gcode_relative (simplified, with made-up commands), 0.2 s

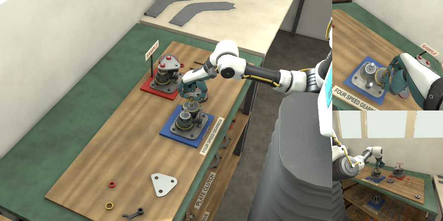R 416 -297 123, -2 19 -98, 99 -15 -5, 11, tips 18 28 107, 18 63 108, 6 45 63, -10 43 56, -22 42 51. Camera 292 715 1074, 15 -69 -70, -98 -21 1

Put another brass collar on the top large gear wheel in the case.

G91 G1 X0.2 Y-0.1 Z-7.5 A0.0 B0.0 C0.0 S0.0
